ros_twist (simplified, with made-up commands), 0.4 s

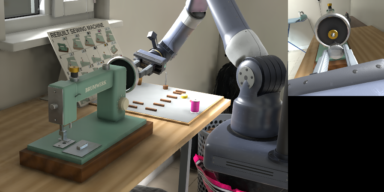R 485 -27 175, 7 98 -18, 98 -3 19, 37. Base. Camera -222 1313 558, 43 -85 -29, -89 -46 4

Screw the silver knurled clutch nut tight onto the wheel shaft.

twist: {linear: {x: -0.003, y: 0.091, z: 0.020}, angular: {x: 0.37, y: -0.16, z: 0.14}}
gripper: {position: 0.000}
cmd_vel: {linear: {x: 0.000, y: 0.000}, angular: {z: 0.000}}
